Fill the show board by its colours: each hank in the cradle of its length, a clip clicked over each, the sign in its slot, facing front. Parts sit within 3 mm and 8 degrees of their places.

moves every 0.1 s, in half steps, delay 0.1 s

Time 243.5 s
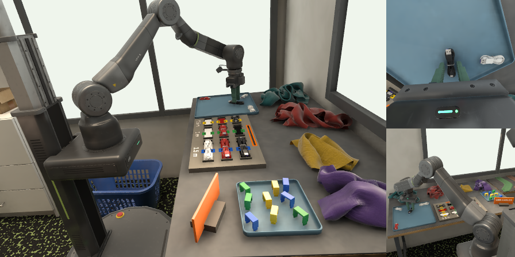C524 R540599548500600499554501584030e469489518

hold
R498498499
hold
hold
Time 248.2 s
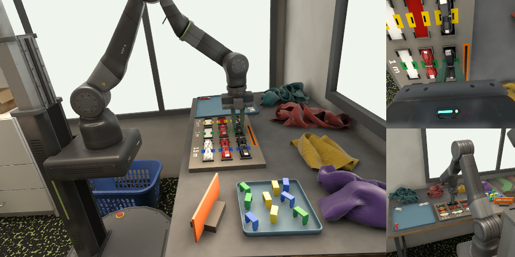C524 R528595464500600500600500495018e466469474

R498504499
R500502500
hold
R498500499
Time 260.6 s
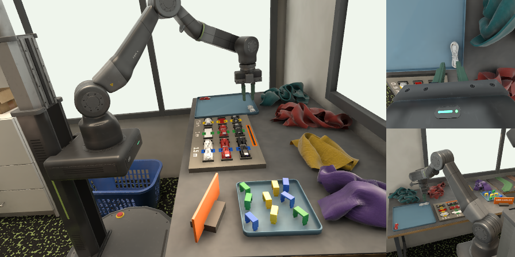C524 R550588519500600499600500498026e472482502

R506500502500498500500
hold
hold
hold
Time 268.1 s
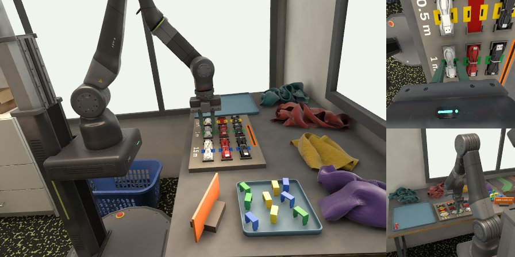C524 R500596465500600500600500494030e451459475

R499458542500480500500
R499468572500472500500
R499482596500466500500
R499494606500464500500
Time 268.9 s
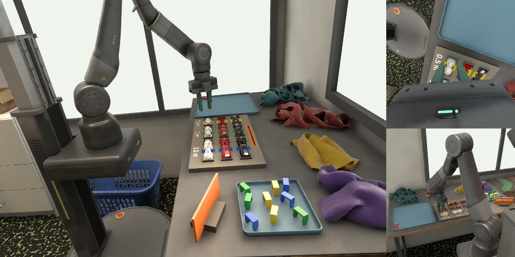C524 R500587502500600499592500540030e442456490

R499500608502462501500
R500500609502462501500
R500498609500464500500
R499498608500464500500
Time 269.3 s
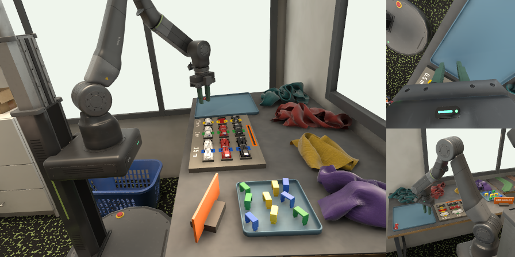C524 R500587524500600500579500562030e442460501

R499500608502464501500
R500500609503464499500
R499498606503464499500
R499500602502464501500
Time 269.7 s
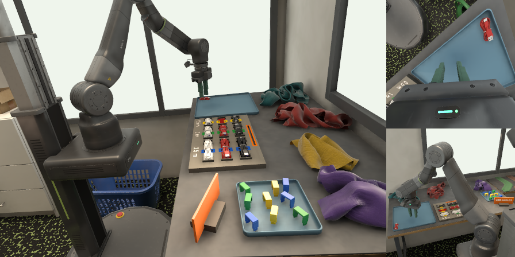C524 R500587551500600499556500583030e442465513

R500502598502464501500
R500502587500466500500
R500502570500468500500
R498504551503474499500
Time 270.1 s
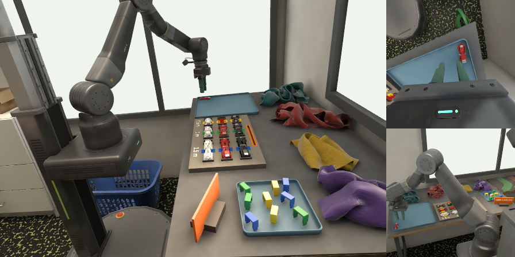C524 R500588572500600499531501595030e443473525

R498502533503482499500
R499500519500490500500
R500500506500496500500
hold
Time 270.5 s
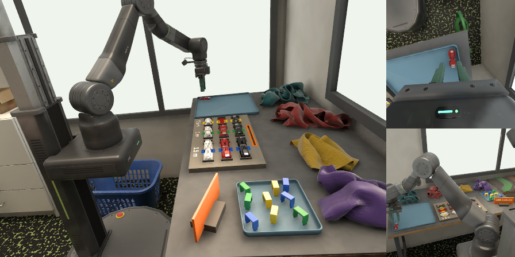C524 R500588579500600499520501598030e443476529

hold
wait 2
R498498499
R498502499500500500470
R500506500
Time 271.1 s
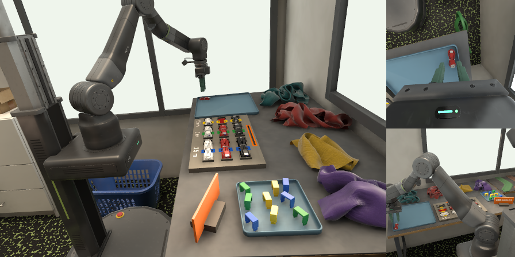C524 R500588579500600500519500598030e443476529

R502512501
R502518501500502500500
R503522503
R503524503500502500500
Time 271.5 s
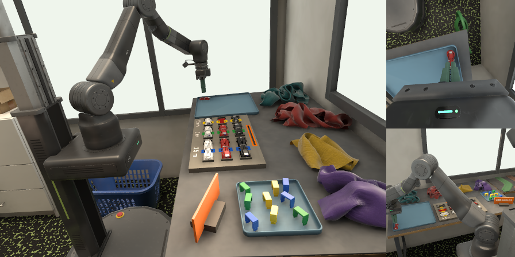C524 R501592580500600499520501598000e444478531

R502524501
R501520498502502501500
R501514498
R500510500
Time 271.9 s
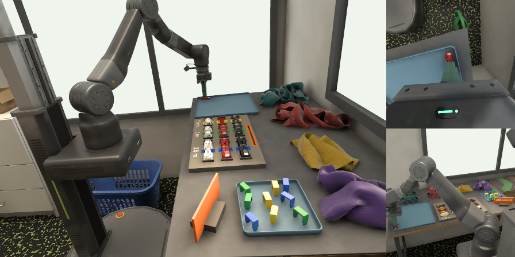C524 R502597580499600500522500598000e446481533

R499506497
R496500494
R496498488
R495498483
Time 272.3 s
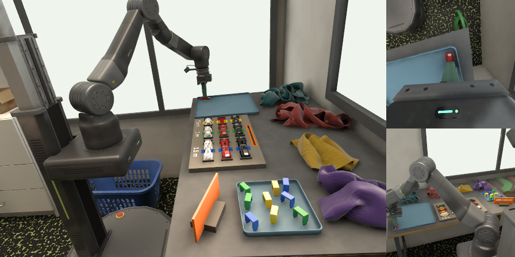C524 R502599580499600500521500598000e446482533

R495498479
R493498478
R494498481
R497498486
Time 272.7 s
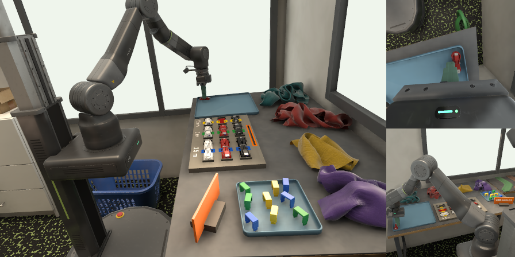C524 R501599575500600500521500598000e446480531

R496496492
R497492497
R498486499501500498530
R499478502
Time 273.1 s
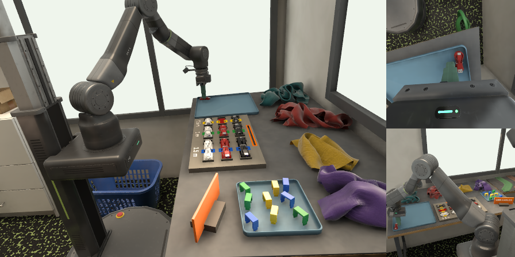C524 R500598574500600500521500598000e446479530

R500474504
R501476509
R501480509
R500488506
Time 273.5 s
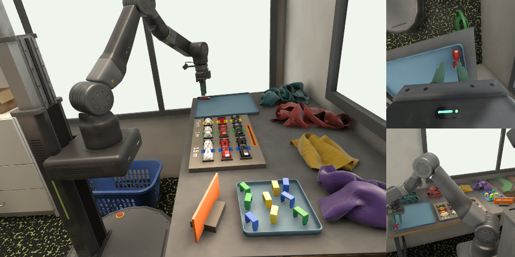C524 R501593576500600500522500598030e444477529

hold
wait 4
R499496497
hold
hold
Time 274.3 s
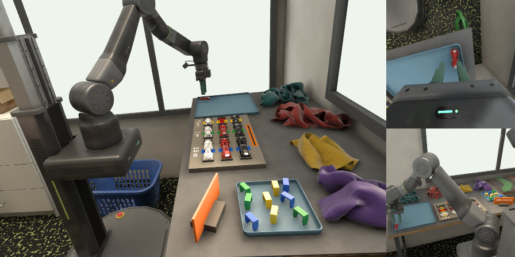C524 R501592576500600500521500598030e444477529

hold
R499500502500500500470
R500504506
R500514511
R501522515
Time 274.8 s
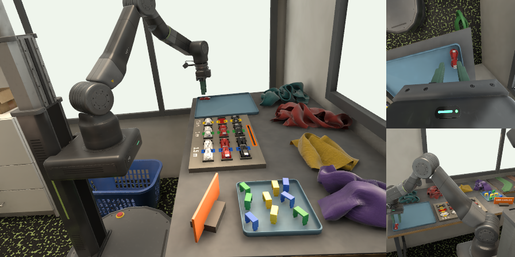C524 R501592577500600500522500598030e444477530

R502522511
R502516507
R499512502
R498508499
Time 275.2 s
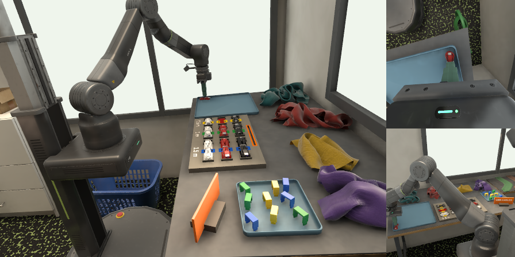C524 R502597580500600500521500598000e446481533

R498504495
R497500490
R497498486
R494496481
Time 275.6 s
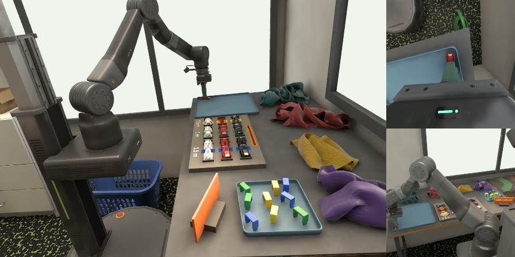C524 R502599579500600500521500598000e446481533

R493498478
R495498479
R495498483
R497498490
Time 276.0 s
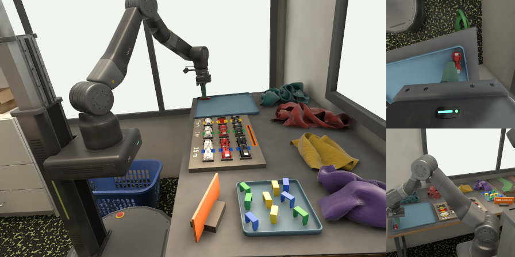C524 R501598575500600500522500598000e446479531

R498494495
R499490497500500500530
R498482499
R499476502
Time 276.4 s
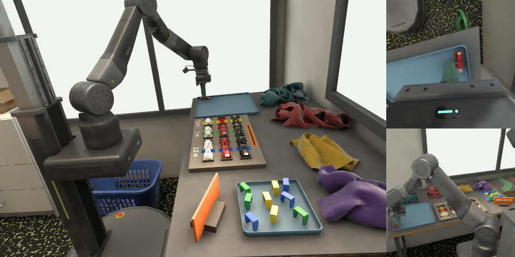C524 R501597574500600500521500598000e445478530

R500474506
R501478509
R499484508
R499492504
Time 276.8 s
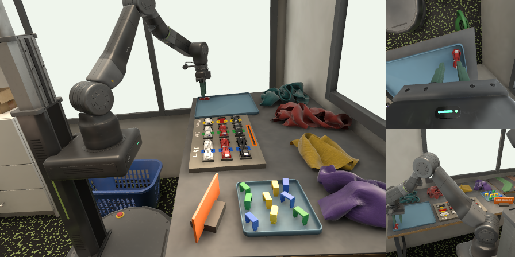C524 R501593576500600500521500598030e444477529

R500496500
hold
hold
R498498499
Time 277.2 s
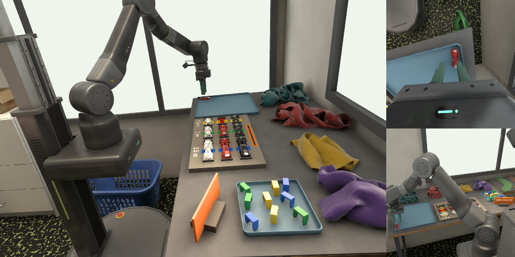C524 R501592576500600500521500598030e444477529

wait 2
R499500502500500500470
R500504506
R501514513
R503522516
R502522511
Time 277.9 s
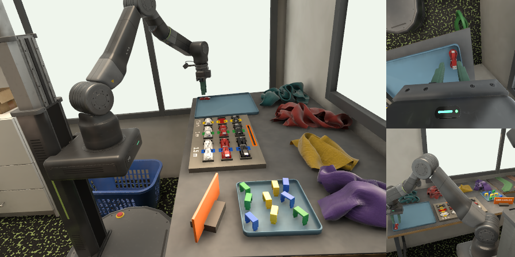C524 R501593578500600500521500598030e445478531

R500516506
R499512502
R498508499
R498502495
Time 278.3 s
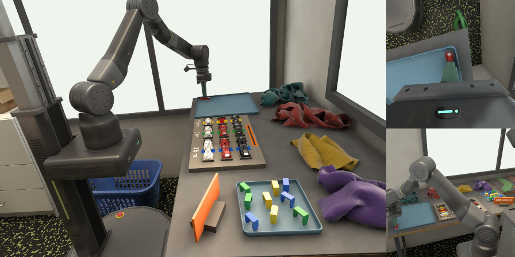C524 R502598580500600500521500598000e446482533

R496500492
R497498486
R495498479
R494498476
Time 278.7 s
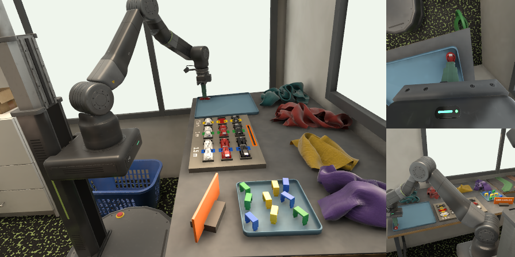C524 R501599579500600500521500598000e446481533

R495498479
R495498485
R497498490
R498494495
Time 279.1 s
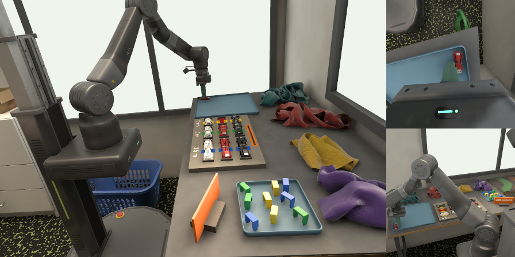C524 R501599575500600500521500598000e446479531

R499490497500500500530
R498482499
R499474502
R500474506
